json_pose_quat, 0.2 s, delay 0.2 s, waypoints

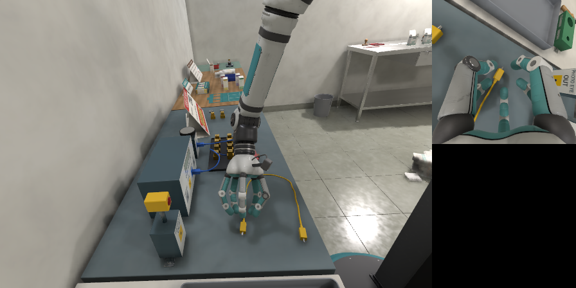R 536 -127 61, 20 65 -73, 84 -50 -21, 51, tips 0 -33 147, 32 -11 147, 20 27 147, -20 28 146, -32 -10 147. Camera 612 240 503, -5 -85 -52, -99 12 -10
{"arm": {"position": [0.536, -0.127, 0.061], "rotation": [0.260, -0.825, -0.430, -0.258], "gripper": 0.051, "thumb": [0.000, -0.033, 0.147], "index": [0.032, -0.011, 0.147], "middle": [0.020, 0.027, 0.147], "ring": [-0.020, 0.028, 0.146], "little": [-0.032, -0.010, 0.147]}}

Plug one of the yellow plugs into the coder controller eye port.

{"arm": {"position": [0.539, -0.121, 0.027], "rotation": [0.258, -0.829, -0.422, -0.260], "gripper": 0.034, "thumb": [0.000, -0.025, 0.145], "index": [0.023, -0.007, 0.145], "middle": [0.014, 0.019, 0.145], "ring": [-0.015, 0.020, 0.145], "little": [-0.023, -0.007, 0.145]}}
